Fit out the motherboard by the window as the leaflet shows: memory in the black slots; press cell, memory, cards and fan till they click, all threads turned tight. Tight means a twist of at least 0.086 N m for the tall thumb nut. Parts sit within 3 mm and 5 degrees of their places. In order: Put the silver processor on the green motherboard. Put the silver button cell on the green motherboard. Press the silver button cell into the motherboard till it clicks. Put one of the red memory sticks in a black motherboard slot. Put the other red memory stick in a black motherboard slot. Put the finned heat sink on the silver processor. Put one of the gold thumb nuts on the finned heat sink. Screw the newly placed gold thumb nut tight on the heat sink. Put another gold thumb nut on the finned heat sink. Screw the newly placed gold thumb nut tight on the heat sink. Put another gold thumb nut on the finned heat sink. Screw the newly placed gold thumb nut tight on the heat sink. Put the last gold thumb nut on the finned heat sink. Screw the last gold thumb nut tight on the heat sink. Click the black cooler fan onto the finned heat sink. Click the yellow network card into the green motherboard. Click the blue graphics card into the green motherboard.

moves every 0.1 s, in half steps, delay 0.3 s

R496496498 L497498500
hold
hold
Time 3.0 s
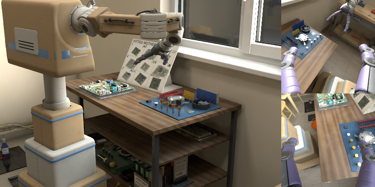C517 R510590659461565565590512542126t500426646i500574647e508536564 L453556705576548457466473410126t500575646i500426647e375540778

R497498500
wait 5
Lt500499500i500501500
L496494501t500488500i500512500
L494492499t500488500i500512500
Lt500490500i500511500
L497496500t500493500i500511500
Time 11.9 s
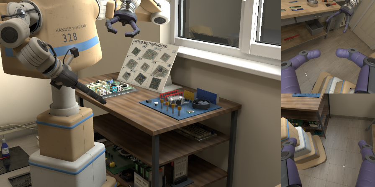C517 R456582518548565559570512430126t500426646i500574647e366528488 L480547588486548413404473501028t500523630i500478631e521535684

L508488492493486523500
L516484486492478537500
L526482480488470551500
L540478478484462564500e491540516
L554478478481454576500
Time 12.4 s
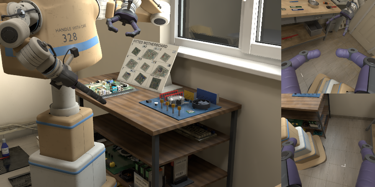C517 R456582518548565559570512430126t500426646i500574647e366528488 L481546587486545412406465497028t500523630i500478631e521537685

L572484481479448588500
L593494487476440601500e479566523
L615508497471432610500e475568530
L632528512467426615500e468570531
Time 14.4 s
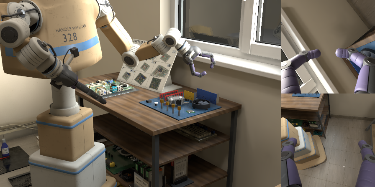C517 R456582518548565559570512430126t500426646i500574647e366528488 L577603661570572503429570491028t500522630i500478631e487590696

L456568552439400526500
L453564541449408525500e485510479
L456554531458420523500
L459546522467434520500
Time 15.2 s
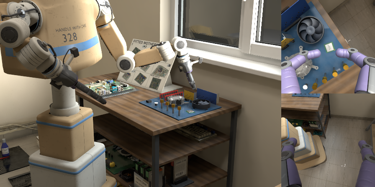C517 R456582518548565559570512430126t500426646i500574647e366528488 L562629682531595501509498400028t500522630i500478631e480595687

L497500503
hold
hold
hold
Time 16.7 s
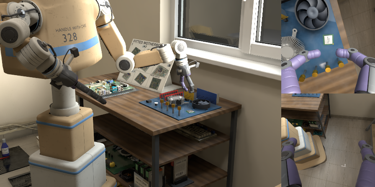C517 R456582518548565559570512430126t500426646i500574647e366528488 L558634682524597498531490405028t500522630i500478631e480595686

L513556497501498519500
L505554497499500525500
L498544499499502525500
L494534500500502521500
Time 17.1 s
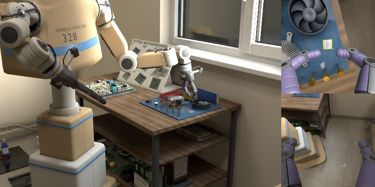C517 R456582518548565559570512430126t500426646i500574647e367528488 L562644682517599499533494406028t500522630i500478631e486592682

L494528500501500513500
L498522501500500506500
L498512501
L499502502
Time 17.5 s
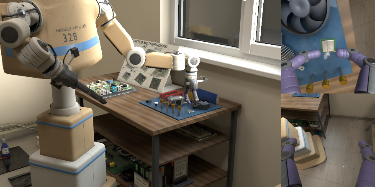C517 R456582518548565559570512430126t500426646i500574647e366528488 L561652681502600499533499405028t500522630i500478631e492587681

hold
hold
L498508501e499502504
L496518501
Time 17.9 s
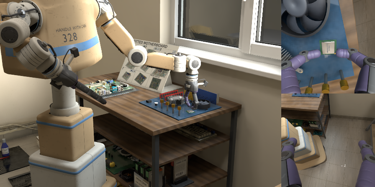C517 R456582518548565559570512430126t500426646i500574647e366528488 L561654681500600499533499406028t500522630i500478631e494586680

L495520503
L498516501501500498500
L498508501
hold
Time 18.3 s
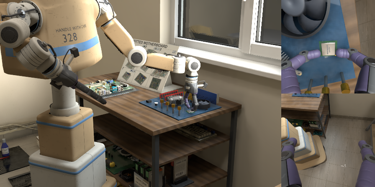C517 R456582518548565559570512430126t500426646i500574647e366528488 L561657681500600499533499405028t500522630i500478631e494586680

L499498502
hold
hold
Lt500497500i500505500
hold
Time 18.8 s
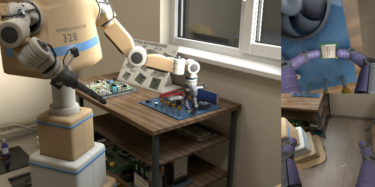C517 R456582518548565559570512430126t500426646i500574647e366528488 L561659681501600500533500405028t500522630i500478631e494586680

Lt500497500i500505500
Lt500501499i500502499
Lt500499498i500505497
Lt500498498
Lt500496499i500505498
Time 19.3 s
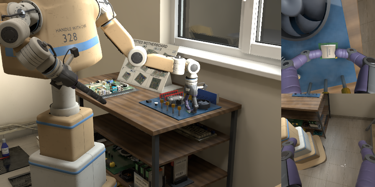C517 R456582518548565559570512430126t500426646i500574647e366528488 L561659681501600500533499405023t500521631i500481631e494586680

L498498501
hold
L498492501
L498484501
L499478502
L499476504
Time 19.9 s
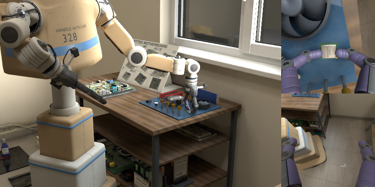C517 R456582518548565559570512430126t500426646i500574647e366528488 L560659681501600500533499405023t500521630i500482630e494586680

L499470504
L498468501
L498478501
hold
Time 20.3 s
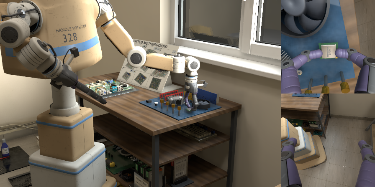C517 R456582518548565559570512430126t500426646i500574647e366528488 L561654681501600500533499405023t500521630i500482630e493587681

L499496502
hold
L497496503
L489488509501502496500
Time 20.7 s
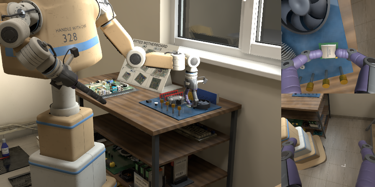C517 R456582518548565559570512430126t500426646i500574647e366528488 L560651681501600500533500405023t500521630i500482630e493587681

L476478518500504492500
L458468530502508486500
L445462541505512483500
L429460553509516484500
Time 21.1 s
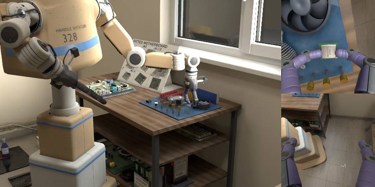C517 R456582518548565559570512430126t500426646i500574647e366528488 L559649682503600500532499405023t500521630i500482630e489590683

L417462564511518484500
L414472567512518487500
L410478570513520491500
L409484572514522496500
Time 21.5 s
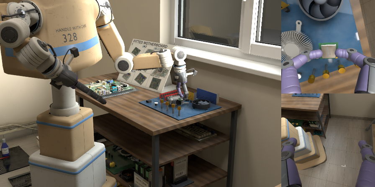C517 R456582518548565559570512430126t500426646i500574647e366528488 L547642691515599504522500403023t500521630i500482630e470598691

L411488571515522500500
L411490572516522502500
L408494574517524505500e421496492
L408496574517524507500
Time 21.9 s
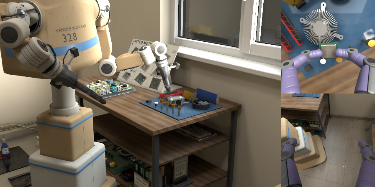C517 R456582518548565559570512430126t500426646i500574647e367529488 L531638704523597509510506401023t500521630i500482630e454601696

L413496573516524509500
L413498573515526513500
L410500574515526515500
L410500576513526514500
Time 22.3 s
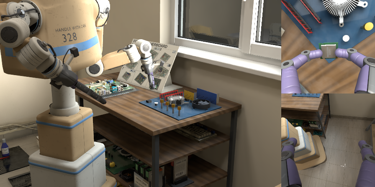C517 R456582518548565559570512430126t500426646i500574647e367529488 L513636719523596516493518402023t500521630i500482630e438600694

L412500577512526516500
L412500577510526517500
L410502576510526517500
L412504575506526516500
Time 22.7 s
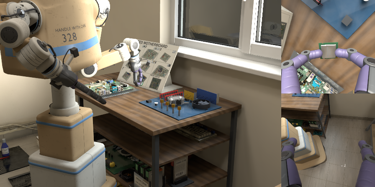C517 R456582518548565559570512430126t500426646i500574647e367529488 L492636735518596521470526408023t500521630i500482630e431600685

L410506576503526518500
L412508577499526518500
L412510577497524518500
L411516579493524517500
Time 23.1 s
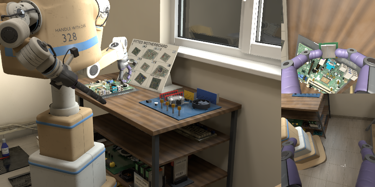C517 R456582518548565559570512430126t500426646i500574647e367529488 L474636751512597523450526417023t500521630i500482630e437601685

L414522575490524514500
L414528575484524512500
L420534571482522512500
L430542563480520511500
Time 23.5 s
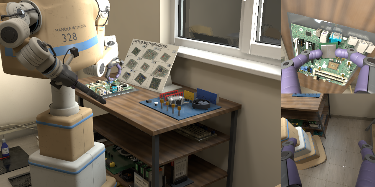C517 R456582518548565559570512430126t500426646i500574647e367529488 L456639766505598518434517427023t500521630i500482630e443601697

L444546551479516507500
L467544530486512504500
L486536513
L498520501
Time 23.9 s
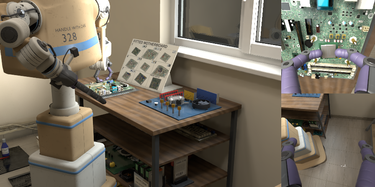C517 R456581518548565559570512430126t500426646i500574647e367529488 L440647780501600504422503437023t500521630i500482630e444596714

L500506500
L500500500500500500500
hold
hold
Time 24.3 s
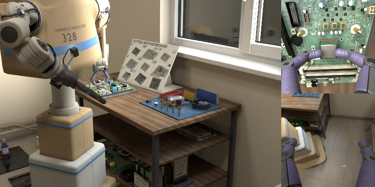C517 R456581518548565559570512430126t500426646i500574647e367529488 L437653782499600500420499440023t500521630i500482630e445594717

hold
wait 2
L496504499
L495508496
L497510497498500499500
